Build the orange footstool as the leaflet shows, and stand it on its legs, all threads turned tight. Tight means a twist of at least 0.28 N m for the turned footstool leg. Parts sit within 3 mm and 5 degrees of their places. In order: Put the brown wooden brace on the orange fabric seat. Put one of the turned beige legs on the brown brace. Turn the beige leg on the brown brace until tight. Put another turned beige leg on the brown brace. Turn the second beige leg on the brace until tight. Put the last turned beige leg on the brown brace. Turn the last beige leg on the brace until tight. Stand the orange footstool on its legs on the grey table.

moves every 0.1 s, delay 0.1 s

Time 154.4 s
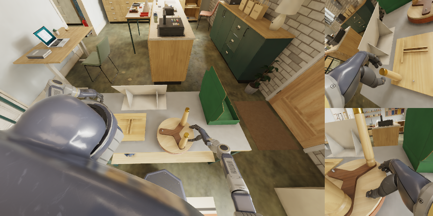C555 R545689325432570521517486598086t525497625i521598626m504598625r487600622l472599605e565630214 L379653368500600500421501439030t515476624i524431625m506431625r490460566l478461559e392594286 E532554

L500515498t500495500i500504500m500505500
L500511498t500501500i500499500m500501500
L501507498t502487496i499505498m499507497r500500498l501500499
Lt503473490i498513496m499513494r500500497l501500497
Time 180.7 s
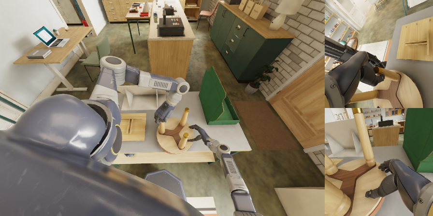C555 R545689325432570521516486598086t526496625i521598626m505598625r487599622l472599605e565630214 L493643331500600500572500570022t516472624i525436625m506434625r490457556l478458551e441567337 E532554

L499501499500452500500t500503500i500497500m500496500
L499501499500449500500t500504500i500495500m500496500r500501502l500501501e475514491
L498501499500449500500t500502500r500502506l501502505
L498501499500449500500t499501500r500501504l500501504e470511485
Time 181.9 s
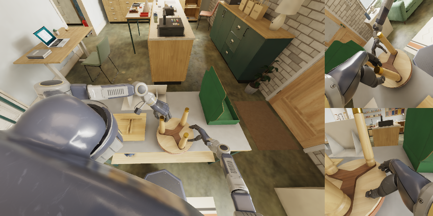C555 R545689325432570521516486598086t526497625i521598626m505598625r487599622l472599605e565630215 L493643331500600500401500512032t515477624i523429625m507430625r490460565l479461559e395569309 E532554

L500501497500467500500e501510499
L500501497499467500500e501535491
L500501498500465500500
L499502499501463500500
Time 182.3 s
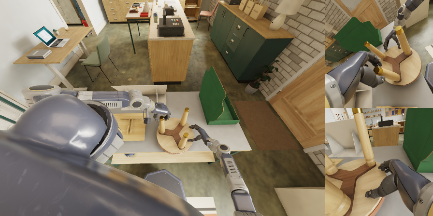C555 R545689325432570521516486598086t526496625i521598626m505598625r487599622l472599605e565630215 L493643330500600499408500461032t515477624i523429625m507430625r490460566l479461560e391579300 E532554

L499502500501459501500
L499502500500454501500
L498502499500450501500
L498503499500449501500
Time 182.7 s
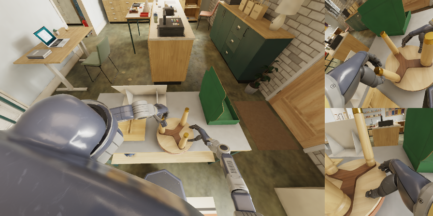C555 R545689325432570521516486598086t526497625i521598626m505598625r487599622l472599605e565630215 L494643331501600500452500412032t515477624i523429625m507430625r490460566l479461560e403606291 E532554

L498504497500458502500e559543508
L498504496500479502500e537522509
L498503497500495502500e518508508
hold
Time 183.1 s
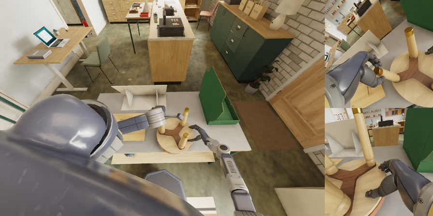C555 R545689325431570521516486598086t527497625i521598626m506598625r487599622l472599605e565630215 L493643331501600500498500400032t515477624i523429625m507430625r490460566l479461560e416617292 E532554

hold
hold
L498503498t500497500i500503500m500503500
L498503498500501500500t500495500i500504500m500505500
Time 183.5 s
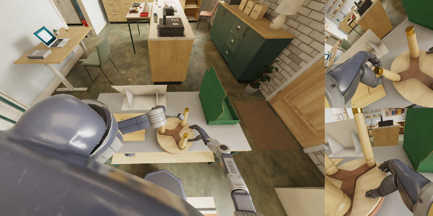C555 R545689325432570521516486598086t527497625i521598626m505598625r487599622l472599605e565630215 L493643331500600500498500400032t515477624i523429625m507430625r490460566l479461560e416617292 E532554

L498503499500502500500i500505500m500505500
L498502499500503500500t500496500i500505500m500505500
L498502499501506500500t500501500i500505500m500501500
L499502498501511500500t501493498i500502499m499503498
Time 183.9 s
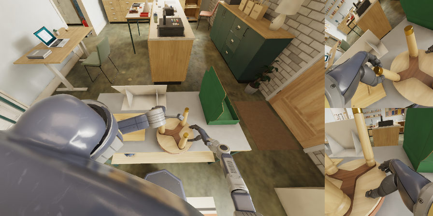C555 R545689325432570521516486598086t527497625i521598626m505598625r487599622l472599605e565630215 L493643331500600500494500400023t515473625i523435625m507435626r490460566l479461560e414615292 E532554

L499502499500527500500t502479493i499508497m499509496r500500497l500499498
L499502499500543500500t503467487i498513495m499515493l501500497
L498502499500550500500t503466485i498515495m500517493r500500497l501500497
L499502499500550499500t502466485i498516494r500500497l501499497
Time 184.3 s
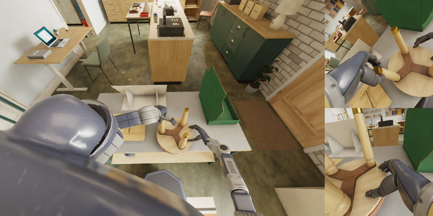C555 R545689325432570522516486598086t526497625i521598626m505598625r487599622l472599605e565630215 L493644331499600500448499415019t517470624i523437625m506436625r490460564l479461557e398598294 E532554

L499501499500543499500t501467485r500500497l501500497
L500501499500537499500t500469487i497514495r500500497l500500498
L500502499500534499500t500471488i497513495m499516493r500500497l500500498
L500501499500532499500t499473490i498512496m499514494l500500498
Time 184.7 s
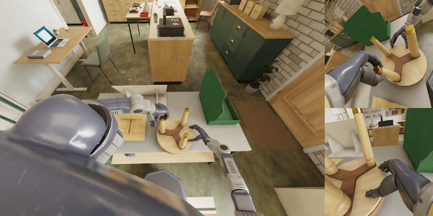C555 R545689325432570521516486598086t526496625i521598626m505598625r487599622l472599605e565630215 L493644331500600500407500463019t517470624i524437625m507435625r491460560l479461554e392571305 E532554

L500501500500530500500t499475491i498511497r499499497l500499498e520477532
L500501500500529500500t499477492m500513495e517511519
L500501500500534500500t498478492i498510497m500512495l500499499
L500501499500541500500i499509497m500511496r500499499l500499499
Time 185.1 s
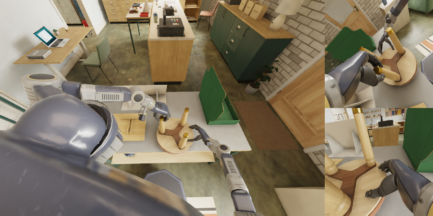C555 R545689325432570522516486598086t527497625i521598626m505598625r487599622l472599605e565630215 L493644331500600500400500508019t517470624i523437625m506436625r490459557l479459552e396568311 E532554

L501501499500546500500t498480493
L501501499499550500500t497479493r500498499l500499499e543513538
L501501499499551500500
L501501498500551500500e555502539
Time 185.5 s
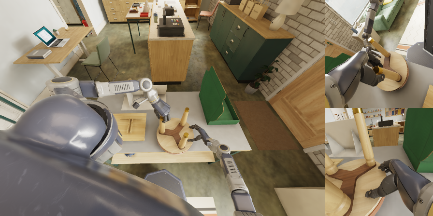C555 R545689325432570522516486598086t526497625i521598626m505598625r487599622l472599605e565630215 L493644331500600500430500572019t517470624i524437625m506435625r490458556l478458551e409573322 E532554

L501501498500551500500
L501501498500551501500e561497532
L501501498500551501500
L501501498501552501500e557493521
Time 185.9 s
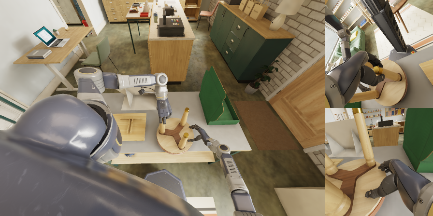C555 R545689325432570522516486598087t526496625i521598626m505597625r487599622l472599605e565630215 L493644331501600500500500600019t516470624i524437625m506436625r490457556l478458551e427571333 E532554

L500501497501552501500
L500501497500551501500e551492512
L500501497500541501500
L500500497500521501500
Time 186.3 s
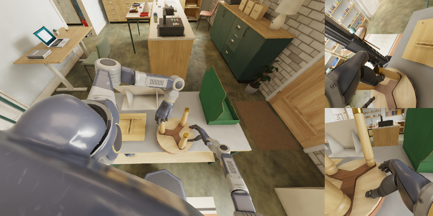C555 R545689325432570522516486598087t526496625i521598626m505597625r487599622l472599605e565630214 L493644331501600500569499573019t516471624i524437625m506436625r490457556l478458551e442566338 E532554

L500500497500506501500
hold
hold
L500501498501499501500t498488497i499505499m500506498
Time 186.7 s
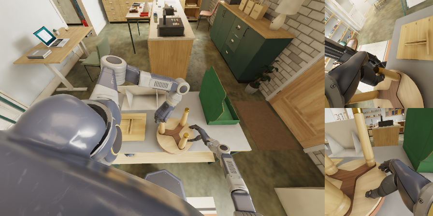C555 R545689325432570521516486598087t526496625i521598626m505597625r487599622l472599605e565630214 L493644331501600499576500565019t516470624i524437625m506435625r490457556l478458551e443566338 E532554

L500501498501493500500t500499500i500501500m500501500
L500501498500476500500t500501500i500499500m500499500e499508499
L500501498500458500500t500502500i500498500m500498500
L499501498500450501500t500503500i500497500m500496500e478516493
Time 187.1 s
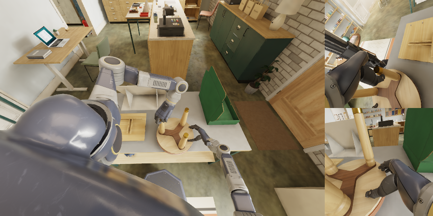C555 R545689325432570521516486598086t527496625i521598626m505598625r487599622l472599605e565630215 L493644331501600500557500582023t516472624i525434625m507434626r490457556l478458551e437568337 E532554

L498501499500448500500t500504500i500497500m500496500
L498501499500449500500e470513487
L498501499500449500500i499498500r500501502l500501501
L499501499500449500500r500502506l501502505e470509482
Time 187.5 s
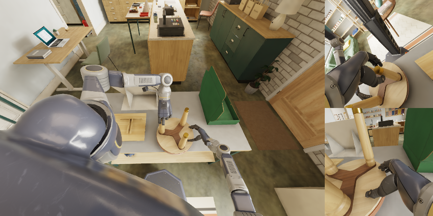C555 R545689325432570521516486598086t526496625i521598626m505598625r487599622l472599605e565630214 L493643331500600500481500598031t516476624i525431625m507430626r490457556l478458551e418572328 E532554

L499501499500449500500t499501500r500501505l500501504
L499501499500449500500r500501503l501502504e472504478
L499501498500450500500r500500502l501502503
L499501498500454500500r500500502l501501503e482494484
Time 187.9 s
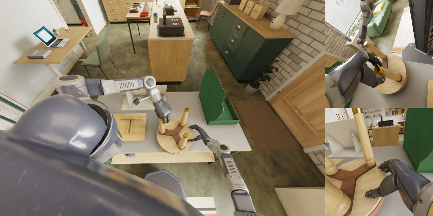C555 R545689325432570521516486598086t526496625i521598626m505598625r487599622l472599605e565630215 L493644331500600500417500555032t515477624i524430625m507430626r490459561l478461556e401572315 E532554

L499501499501457500500r500500502
L499501500501461500500r500500502l500500502e497481501
L500501498500467499500r500500502e502491504
L500501497500470500500l500500501e501513499
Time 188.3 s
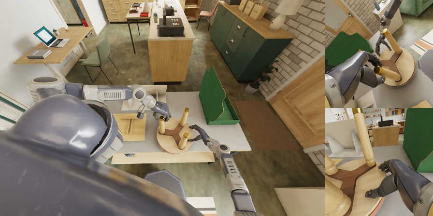C555 R545689325432570521516486598086t527497625i521598626m505598625r487599622l472599605e565630215 L493644331500600500400500495032t515477624i524430625m507430626r490459564l479461559e394565309 E532554

L500501497500469500500r500501501
L500502498500466500500r500501501e503552486
L500502499500463500500
L499502500501459501500
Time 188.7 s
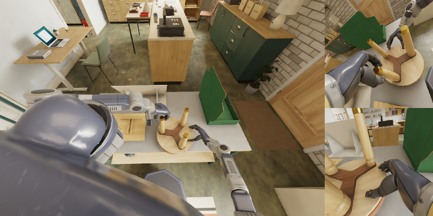C555 R545689325432570521516486598086t526496625i521598626m505598625r487599622l472599605e565630215 L494644330501600499414500448032t515477624i524430625m507430626r490460566l479461559e392585298 E532554

L498502500501454501500
L498502499500450501500e551563501
L498502499500448501500
L498503498500458502500
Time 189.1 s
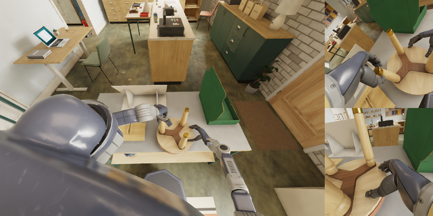C555 R545689325432570521516486598086t526497625i521598626m505598625r487599622l472599605e565630215 L494643331502600500470501405032t515477624i524430625m507430626r490460566l479461559e409611292 E532554

L498504496499479502500
L498504496
hold
hold
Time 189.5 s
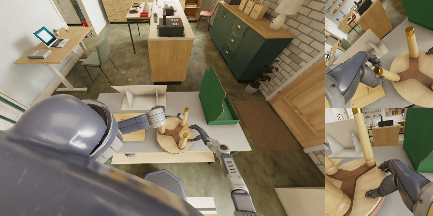C555 R545689325432570521516486598086t527497625i521598626m505598625r487599622l472599605e565630215 L493643331501600500499500400032t515477624i524430625m507430626r490460566l479461559e416617292 E532554

hold
Lt500497500i500504500m500504500
Lt500495500i500505500m500506500
L498502499501502500500t500495500i500505500m500506500
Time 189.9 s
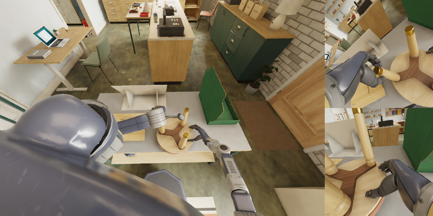C555 R545689325432570521516486598086t527497625i521598626m505598625r487599622l472599605e565630215 L493643331500600500498500400029t515476624i524432625m507432626r490460566l479461559e416617292 E532554

L498502499501503500500t500495500i500505500m500505500
L498502499500506500500t500495498i500503499m500504498
L498502499500512501500t501481494i499508497m499510496r500500498l500499498
L499502499500527500500t502472490i498512496m499513494r500500497l501500497
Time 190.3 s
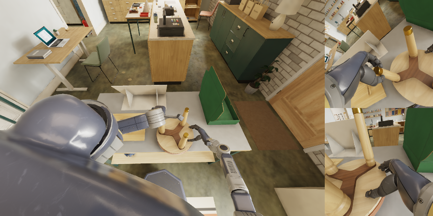C555 R545689325432570521516486598086t527497625i521598626m505598625r487599622l472599605e565630215 L493644331500600500490500400022t516473624i524437625m507436626r490460566l479461559e412614292 E532554

L499502499500543500500t501478493i498509497m499510496r500500497l501499497e462457513
L498502499500550500500t501475491i498510497m500512495r500500497l501499497
L498502499500550499500t501473490i498511496m500513494r500500497
L499501499500543499500t500472489i498512496m500514494r500500497l500500498
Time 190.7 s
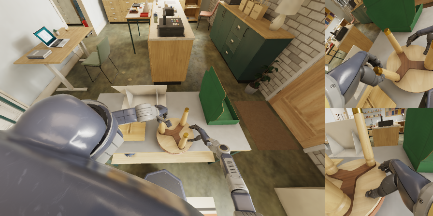C555 R545689325432570521516486598086t526497625i521598626m505598625r487599622l472599605e565630215 L493644331499600499432499426019t517471624i524438625m506436625r490460562l479460555e394590296 E532554

L499501500500536499500t500474490r500500497l500500498
L499502499500533499500t499476492i498510497m500512495l500500498
L499501500500530499500t499478492r500499498l500499498
L499501501500528500500t499479493i499509497m500511495r500499498
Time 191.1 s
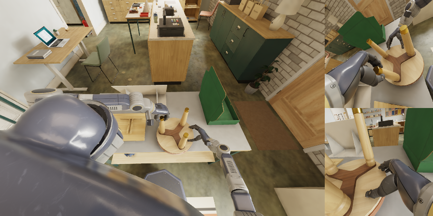C555 R545689325432570521516486598086t527497625i521598626m505598625r487599622l472599605e565630215 L493644330500600499404500473019t517471624i523437625m506436625r490460558l479460553e394565308 E532554

L500501501501528500500t498480493l500499499e517503521
L500501501501531500500t497481494i499509497m500510496r499499499l500499499
L500501500500539499500
L500501500500545499500r500499499
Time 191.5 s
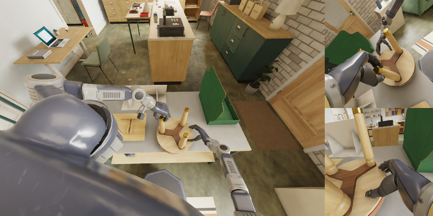C555 R545689325432570522516486598086t527497625i521598626m505598625r487599622l472599605e565630215 L493644331499600500402499519019t517471624i524437625m506436625r490459557l478458551e397569313 E532554

L501501500500548500500r500498499e541517536
L501501500500551500500
L501501500500552500500e554503540
L501501499500551500500
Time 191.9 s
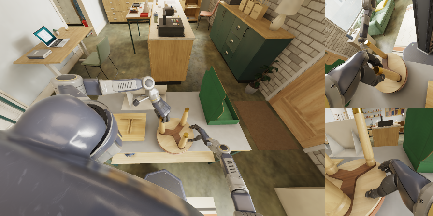C555 R545689325432570522516486598086t527497625i521598626m505598625r487599622l472599605e565630215 L493644331501600501441500580019t517471624i524437625m506436625r490457556l478458551e412572325 E532554

L501501499500551501500e560497533
L502501499500551501500
L502501498500551500500t496480493e559493523
L501501498500551500500
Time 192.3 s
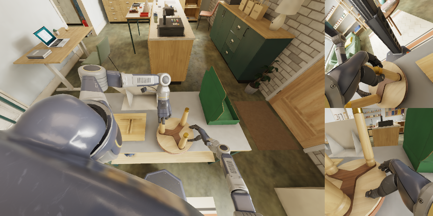C555 R545689325432570522516486598086t527496625i521598626m505598625r487599622l472599605e565630215 L493644331501600500514500599019t516471624i524437625m506436625r490457556l478458551e431569335 E532554

L501501498500552501500e552494513
L502500497500547501500
L502500497500528501500
Lm500512495
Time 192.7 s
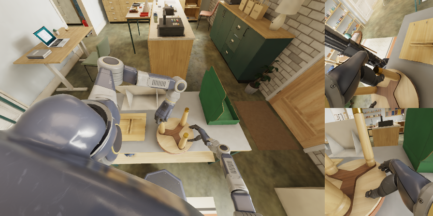C555 R545689325432570522516486598087t527496625i521598626m505597625r487599622l472599605e565630214 L493644331500600500574500567019t515471624i524437625m506435625r490457556l478458551e443566338 E532554

L501500497500502500500
hold
L501500497500500500500t498486496i499506498m500509497
L501501497500498500500t500496499i500502499m500503499
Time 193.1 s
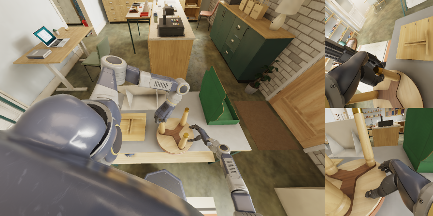C555 R545689325432570522516486598087t526496625i521598626m505597625r487599622l472599605e565630214 L493644331500600500576500565019t515471624i524437625m506435625r490457556l478458551e443566338 E532554

L501501497500492500500t500501500i500499500m500499500e510502501
L501501497500474500500t500502500i500498500m500498500
L501501498500457500500t500503500i499497500m500497500
L499501498500450500500t500504500i499497500m500496500e477514493
